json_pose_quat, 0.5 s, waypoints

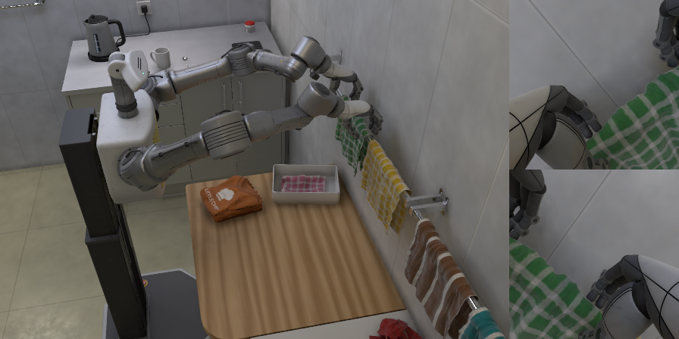R 772 -212 507, 34 0 -94, 94 8 34, 38, tips 14 23 134, 25 77 135, 6 77 135, -11 77 132. L 772 -33 508, 15 0 -99, -99 9 -15, 37, tips 14 -25 134, 25 -78 135, 6 -78 135, -11 -76 132. Base. Camera 240 -1406 1400, 12 76 -63, 98 -18 -3
{"right": {"position": [0.772, -0.212, 0.507], "rotation": [0.127, 0.667, 0.725, 0.119], "gripper": 0.038, "thumb": [0.014, 0.023, 0.134], "index": [0.025, 0.077, 0.135], "middle": [0.006, 0.077, 0.135], "ring": [-0.011, 0.077, 0.132]}, "left": {"position": [0.772, -0.033, 0.508], "rotation": [0.055, -0.673, 0.736, -0.048], "gripper": 0.037, "thumb": [0.014, -0.025, 0.134], "index": [0.025, -0.078, 0.135], "middle": [0.006, -0.078, 0.135], "ring": [-0.011, -0.076, 0.132]}, "base": [0.000, 0.000, 0.000]}

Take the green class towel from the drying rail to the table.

{"right": {"position": [0.772, -0.213, 0.507], "gripper": 0.023, "thumb": [0.015, 0.029, 0.134], "index": [0.025, 0.068, 0.136], "middle": [0.006, 0.068, 0.135], "ring": [-0.011, 0.066, 0.132]}, "left": {"position": [0.773, -0.034, 0.507], "gripper": 0.020, "thumb": [0.016, -0.033, 0.134], "index": [0.025, -0.069, 0.135], "middle": [0.006, -0.068, 0.135], "ring": [-0.011, -0.065, 0.132]}}
